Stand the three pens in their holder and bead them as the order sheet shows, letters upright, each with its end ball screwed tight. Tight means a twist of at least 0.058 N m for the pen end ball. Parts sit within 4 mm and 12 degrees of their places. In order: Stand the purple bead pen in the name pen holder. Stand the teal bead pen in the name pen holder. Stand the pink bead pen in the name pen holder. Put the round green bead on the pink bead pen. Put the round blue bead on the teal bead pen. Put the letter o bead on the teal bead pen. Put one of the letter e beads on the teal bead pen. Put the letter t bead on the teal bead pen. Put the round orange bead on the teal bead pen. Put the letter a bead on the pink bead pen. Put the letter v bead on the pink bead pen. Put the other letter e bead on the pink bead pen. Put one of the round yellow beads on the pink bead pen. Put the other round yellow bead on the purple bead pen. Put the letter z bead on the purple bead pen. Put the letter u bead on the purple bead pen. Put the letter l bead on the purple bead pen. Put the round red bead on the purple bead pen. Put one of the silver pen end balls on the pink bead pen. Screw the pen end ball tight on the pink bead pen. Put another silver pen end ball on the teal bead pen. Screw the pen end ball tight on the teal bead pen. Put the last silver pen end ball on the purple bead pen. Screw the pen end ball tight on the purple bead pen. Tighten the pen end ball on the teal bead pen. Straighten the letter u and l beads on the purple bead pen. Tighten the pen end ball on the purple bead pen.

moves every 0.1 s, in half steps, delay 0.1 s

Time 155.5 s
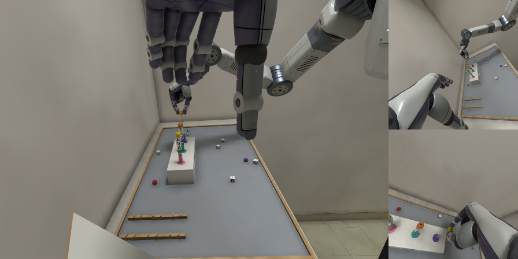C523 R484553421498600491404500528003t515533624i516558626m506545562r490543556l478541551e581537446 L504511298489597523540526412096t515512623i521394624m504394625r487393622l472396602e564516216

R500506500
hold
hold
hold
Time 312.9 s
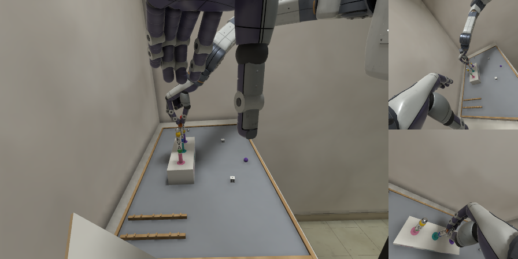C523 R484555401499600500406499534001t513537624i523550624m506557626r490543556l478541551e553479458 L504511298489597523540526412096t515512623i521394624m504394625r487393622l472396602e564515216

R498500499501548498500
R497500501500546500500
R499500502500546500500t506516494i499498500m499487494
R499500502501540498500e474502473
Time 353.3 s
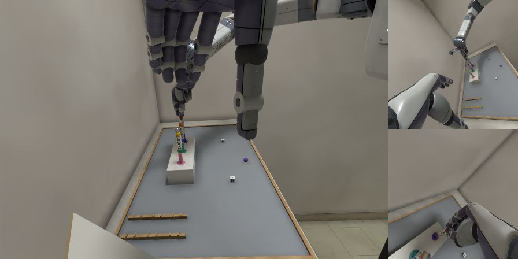C523 R483554420499600499479500598002t515537624i524553626m506555625r490543556l478542551e546480451 L504511298489597523540526412096t515512623i521394624m504394625r487393622l472396602e564516217

R501502498501610498500
R499500497500584496500
R501500498500538496500
hold
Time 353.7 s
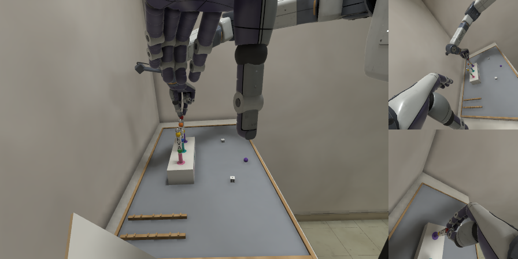C523 R483554420500600500535500594002t515537624i524553626m506555625r490543556l478542551e538484442 L504511298489597523540526412096t515512623i521394624m504394625r487393622l472396602e564516217

R502500501
hold
hold
R498500499500496500500t502510497i498493497m500496498
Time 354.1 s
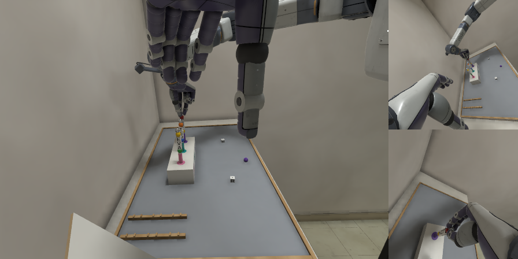C523 R484554420500600500535500594002t515537624i524553626m506555625r490543556l478542551e538484442 L504511298489597523540526412096t515512623i521394624m504394625r487393622l472396602e564516217

R498500499500486500500t500503499i499498499m500499499
R500500500500450500500t500499500i500501500m500501500
R502500501497412501500t500497500i500503500m500503500e535478545
R504500501497394501500t500495500i500506500m500506500
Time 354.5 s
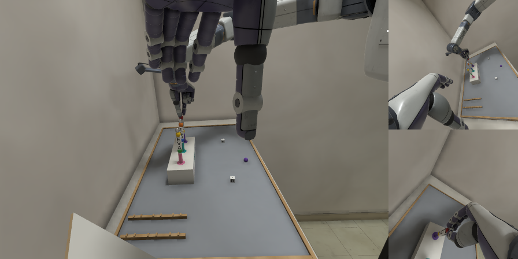C523 R483554420500600500500500600007t515535624i524556626m506557625r490543556l478542551e542482447 L504511298489597523540526412096t515512623i521394624m504394625r487393622l472396602e564516217

R504500501500390500500t500492500i501512499m500510500r500499502l500499501e558474562
R502500501500392500500t500494500i499509499m500507500r500498506l501498505
R500498500499390502500t500498500i499504500m500503501r500498505l501499504
R502500501497390501500i499500500r500497505l501499506e580488559
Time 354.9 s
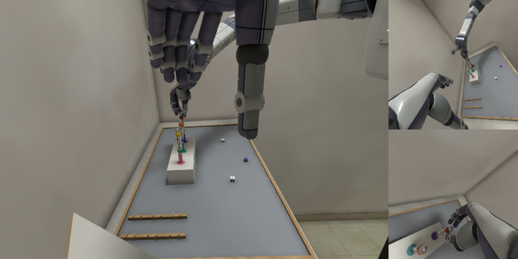C523 R483554420501600500427500568023t515528624i524566625m506566625r490541560l478540554e556478460 L504511298489597523540526412096t515512623i521394624m504394625r487393622l472396602e564516217

R504500501497392501500i500499500m501499500r500498503
R502498501499402502500r500499503l500499504
R501500503499412502500m500499500l500500502e543484522 Le500502500
R499500504497422501500
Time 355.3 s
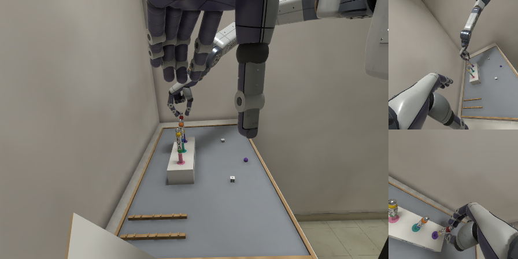C523 R484554420501600501400501500021t515529624i524564625m507565625r490539564l478539559e569475468 L504511298489597523540526412096t515512623i521394624m504394625r487393622l472396602e564516217

R497500503497434501500r500501501
R497500501498444499500r500501501
R497498503498448499500r500501501
R499498504500446500500
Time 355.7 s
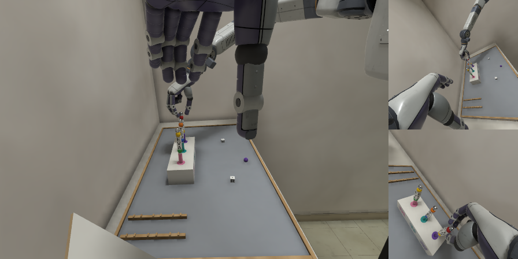C523 R484554420501600500410501457021t515529624i524564625m506564625r490540565l479539559e570473469 L504511298489597523540526412096t515512623i521394624m504394625r487393622l472396602e564516217

R499500502499444502500r500500501e497528501
R500502500500442500500
R499502502500440500500
R498498499500430500500
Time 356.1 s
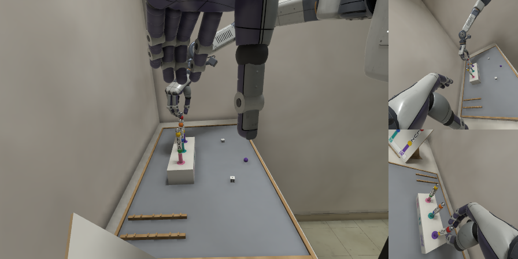C523 R484554421501600500436501423021t515529624i524564625m506564625r490540566l479539559e569478468 L504511298489597523540526412096t515512623i521394624m504394625r487393622l472396602e564516217

R498500499498414499500
R498500499498400499500
R498502499500394500500
R498502499500390500500e417512431
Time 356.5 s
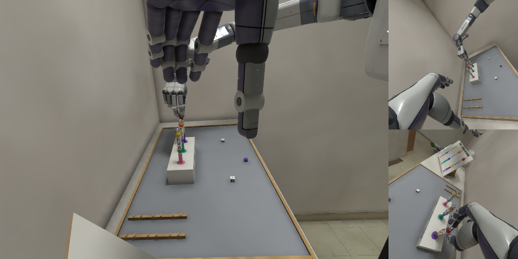C523 R484554421500600500500500400021t515529624i524564625m506564625r490540566l479539559e556484460 L504511298489597523540526412096t515512623i521394624m504394625r487393622l472396602e564516217

R498502499500388500500
R498500499502388501500
R500500500503390499500e429502416
R498498499503388499500t500505500i500495500m500495500
